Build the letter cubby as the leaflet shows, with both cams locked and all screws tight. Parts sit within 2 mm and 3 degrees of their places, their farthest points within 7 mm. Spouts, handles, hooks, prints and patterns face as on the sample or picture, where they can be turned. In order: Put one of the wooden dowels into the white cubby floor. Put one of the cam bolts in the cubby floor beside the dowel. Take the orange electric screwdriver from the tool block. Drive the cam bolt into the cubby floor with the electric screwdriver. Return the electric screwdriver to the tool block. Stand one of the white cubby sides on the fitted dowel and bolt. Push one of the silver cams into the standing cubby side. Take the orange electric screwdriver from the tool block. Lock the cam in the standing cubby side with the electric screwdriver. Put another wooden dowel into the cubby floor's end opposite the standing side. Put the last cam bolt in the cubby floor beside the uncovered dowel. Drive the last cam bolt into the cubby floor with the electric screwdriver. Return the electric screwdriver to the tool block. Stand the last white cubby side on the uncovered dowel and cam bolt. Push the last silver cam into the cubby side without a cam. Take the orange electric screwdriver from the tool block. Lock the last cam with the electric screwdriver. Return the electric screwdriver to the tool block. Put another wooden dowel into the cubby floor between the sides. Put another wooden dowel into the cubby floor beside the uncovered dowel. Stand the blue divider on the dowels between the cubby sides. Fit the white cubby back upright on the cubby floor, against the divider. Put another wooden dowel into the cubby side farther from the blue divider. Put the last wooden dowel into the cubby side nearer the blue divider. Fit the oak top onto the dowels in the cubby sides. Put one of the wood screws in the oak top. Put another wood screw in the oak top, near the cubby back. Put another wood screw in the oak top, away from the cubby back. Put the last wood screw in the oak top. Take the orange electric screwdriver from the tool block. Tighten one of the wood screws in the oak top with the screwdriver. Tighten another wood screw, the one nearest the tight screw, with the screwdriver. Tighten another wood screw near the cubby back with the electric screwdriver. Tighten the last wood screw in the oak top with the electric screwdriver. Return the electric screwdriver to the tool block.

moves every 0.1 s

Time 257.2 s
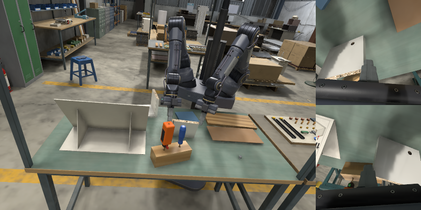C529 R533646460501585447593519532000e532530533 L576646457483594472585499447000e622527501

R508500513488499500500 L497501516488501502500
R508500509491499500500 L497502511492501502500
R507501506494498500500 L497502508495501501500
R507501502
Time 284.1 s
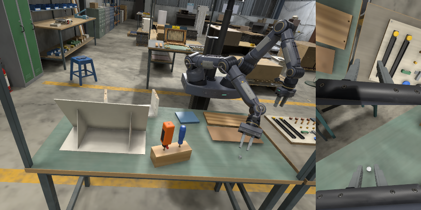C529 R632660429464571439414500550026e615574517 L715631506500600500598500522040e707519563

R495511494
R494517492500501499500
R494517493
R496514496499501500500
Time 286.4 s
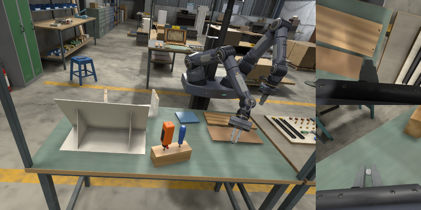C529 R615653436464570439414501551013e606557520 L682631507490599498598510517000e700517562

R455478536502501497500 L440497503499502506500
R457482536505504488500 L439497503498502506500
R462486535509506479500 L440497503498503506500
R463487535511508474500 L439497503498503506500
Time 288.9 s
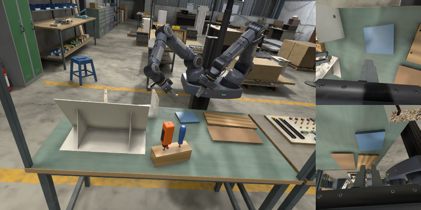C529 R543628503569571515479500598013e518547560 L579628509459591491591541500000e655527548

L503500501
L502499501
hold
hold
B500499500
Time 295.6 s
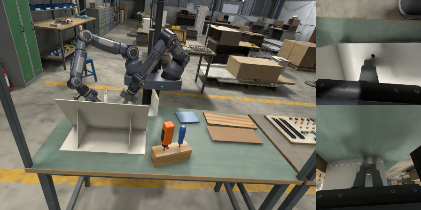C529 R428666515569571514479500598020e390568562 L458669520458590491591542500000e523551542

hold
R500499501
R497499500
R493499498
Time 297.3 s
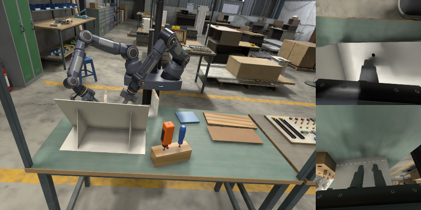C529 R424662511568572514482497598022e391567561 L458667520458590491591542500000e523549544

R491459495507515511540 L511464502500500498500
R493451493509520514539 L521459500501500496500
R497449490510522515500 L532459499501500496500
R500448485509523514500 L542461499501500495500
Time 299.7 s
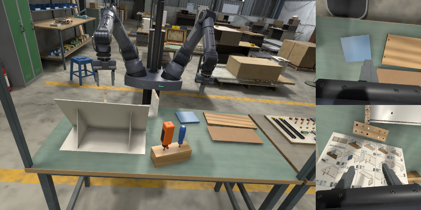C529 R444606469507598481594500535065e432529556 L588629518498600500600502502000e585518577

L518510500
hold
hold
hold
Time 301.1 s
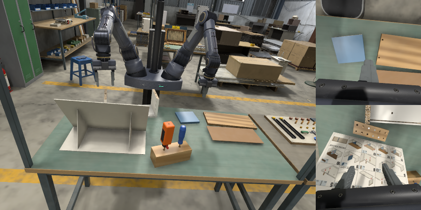C529 R444606469508598481594500535065e433529556 L593632518500600500600500502000e586519574

R501499501 B504521500
B506532501
B509542501
B511550501
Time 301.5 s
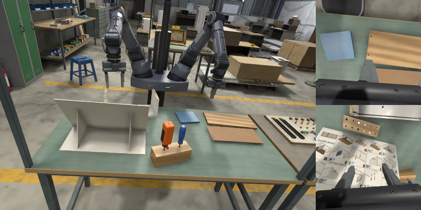C529 R460606466508598481593500536065e446529554 L608632515500600500600500503000e599519572

B512557501
B512561501
B513563502
B514566502
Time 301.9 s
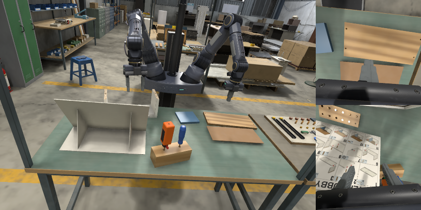C529 R488606460508598481593500536065e472529548 L636632510500600500600500503000e626519567

L501500501 B513563501
B512560501
B512556501
B510549501
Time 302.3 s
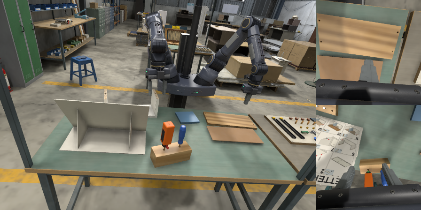C529 R514606455507598481593500536065e499529543 L662632506499600500600501503000e652519563

B508541501
B506531501
B505520501
B503509500
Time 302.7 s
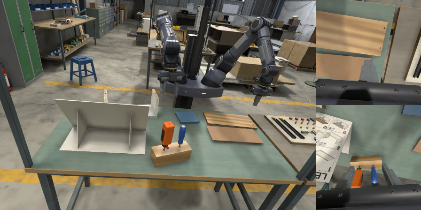C529 R527606453507598481593500537065e513529540 L675632504499600500600501504000e666519560

B506502500
B517499500
B532500500
L501502497500500500500 B544500500
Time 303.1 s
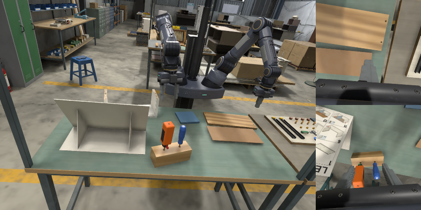C529 R526605444508598480593500536065e514529533 L674632495500600500600500503000e667519553

L501501498 B553500499
B555500499
B556500499
B550500500
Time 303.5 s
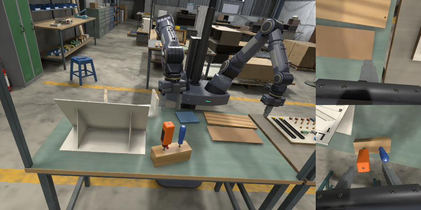C529 R526606419508598481593500536065e514529510 L675632470500600500600500503000e668519529

B540500500
B528500500
B515500500
hold
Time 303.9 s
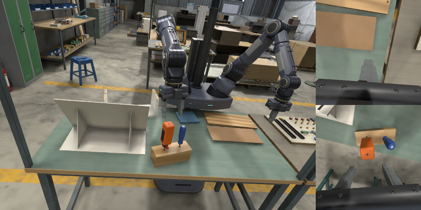C529 R527606409508598481593500536065e514528497 L675632460500600500600500503000e668519517

hold
hold
hold
hold
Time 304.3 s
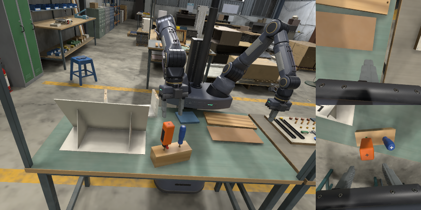C529 R527606409508598481593500536065e515529497 L675632460500600500600500503000e668519517

hold
hold
R497508505
R495517507
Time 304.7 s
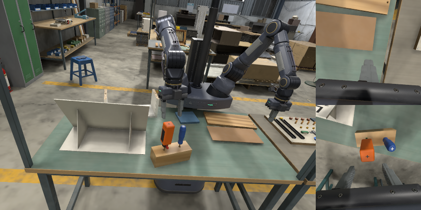C529 R526608410508598481593500536065e514529497 L675632460500600500600500503000e668519517

R495513505500501500500
hold
hold
hold
R502513500500500501500
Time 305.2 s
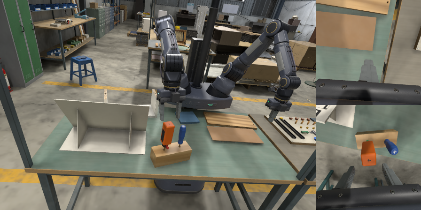C529 R525611411507598481593500535065e514529496 L675632460500600500600500503000e668519517

R503527500501499501500
R502535500501499501500
R500536500
R500536501
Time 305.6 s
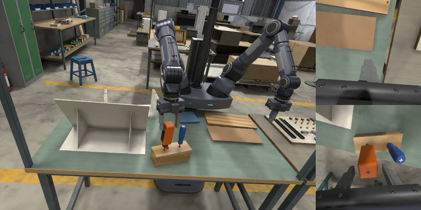C529 R526625411506598482593501536065e514533492 L675632460500600500600500503000e668519516

R500534501
R499528501
R499518501
R500509502
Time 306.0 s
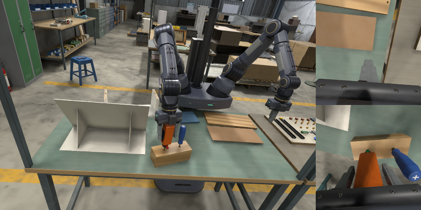C529 R526637410506598482593501536065e514537487 L675632460500600500600500503000e668519517

hold
hold
R500498501500500500460
R500499501500500500460
R501499500500500500460
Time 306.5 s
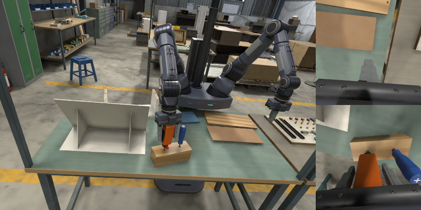C529 R526638411506598482593501536056e514538487 L675632460500600500600500503000e668519517

hold
R500499501500500500460
R500499502500500500490
R500499502500500500490
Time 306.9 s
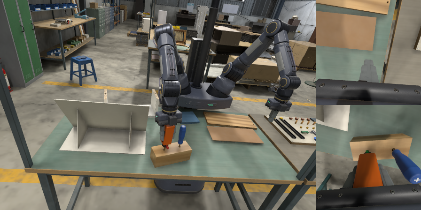C529 R526638411506598482593501536042e514538487 L675632460500600500600500503000e668519517

R500499502500500500490
hold
R500499501
hold
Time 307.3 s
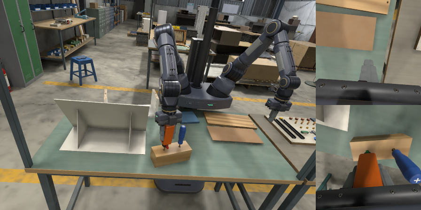C529 R526638411506598482593501536042e514537487 L675632460500600500600500503000e668519517

hold
hold
R500485501 L486499498499500503500
R500471501 L471498495498500507500
R500462501 L459496493498500511500
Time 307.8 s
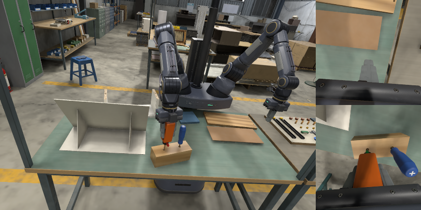C529 R526632410506598482593501536042e514535489 L669632459495600499600505503000e668519516

R500463501500501499500 L452495491497500513500
R501468495502505495500 L447494490497501514500
R503476489504510491500 L446493490497501514500
R504484482506515486500 L446493490497500514500
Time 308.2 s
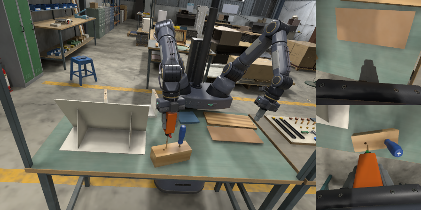C529 R527619408512598484595493529042e514534491 L647630454475597495597525502000e667520515

R507487479508519483500 L449494490497500513500
R510487479510520482500 L457495492497500511500
R515485482511519483500 L468497495498500509500
R521484490512519483500 L483498499
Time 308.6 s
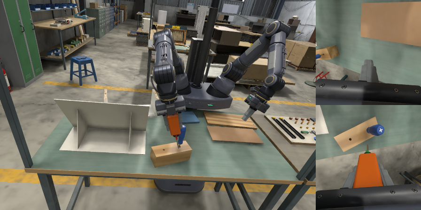C529 R531614399533594493594467498042e514545481 L628628449460591491592540501000e667521511

R525485500513519484500 L496499500
R526487510515519484500
R524489517516517484500
R522491521517517484500
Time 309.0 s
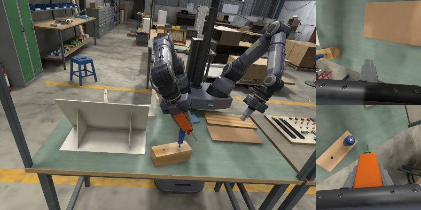C529 R542609402554584501579450464042e513548479 L627628449459591491591541501000e667521511

R520492524518516485500 L500499501
R517492525519515486500
R516493527520514486500
R515494527521513486500
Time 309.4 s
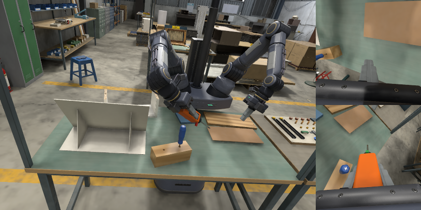C529 R550606413572569509556451433042e508545483 L627628449459591491591541501000e667521511

R514494527522512487500
R513494528523512487500
R512494528523510487500
R511494528524509488500
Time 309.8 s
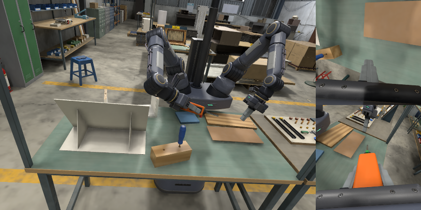C529 R555604424585550516534470411042e504543487 L627628449459591491591541501000e667521511

R510495528524508488500
R508495525521506490500
R506496521518504491500
R503497513511502495500
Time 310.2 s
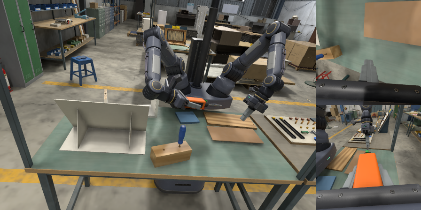C529 R558602434593531520522497403042e501543490 L627628449459591491591541501000e667521511

hold
hold
hold
B496500500
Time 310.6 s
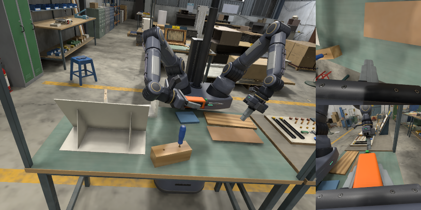C529 R559602436594529521522500402042e501543490 L627628449459591491591541501000e667521511

B486500500
B471500500
B457500500
B446501499
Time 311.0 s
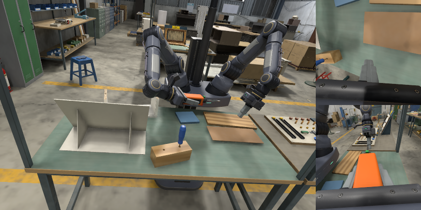C529 R558603446593529521522500402042e500543501 L627628460459591491591541501000e667521523

B443501499
B445500500
B449500500
B459500500
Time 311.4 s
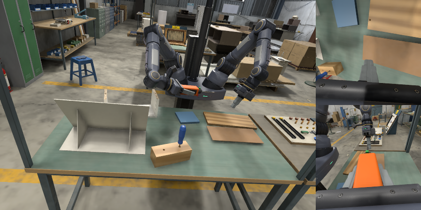C529 R558602471594529521521500402042e500543525 L626628485459591491591541500000e666521546

B473500500
B488500500
B498497499
B499492499
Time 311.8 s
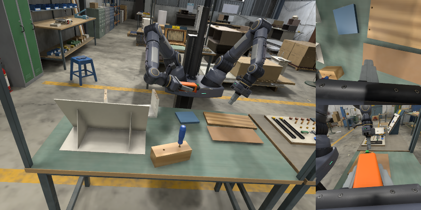C529 R557602478594529520521500402042e499543532 L626628492459591491591541500000e665521553

B497485500
B496478500
B495471500
B493466499
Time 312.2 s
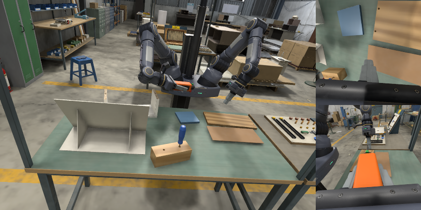C529 R548602480594529520521500402042e490543534 L617628493459591491591541500000e657521554

B492460499
B492455499
B491449499
B490445499
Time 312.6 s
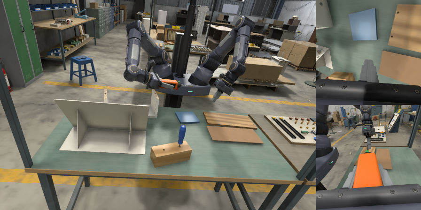C529 R529602483594529520521500402042e470543537 L597628496459591491591541500000e637521557

B489442499
B488437499
B487435498
B487433498
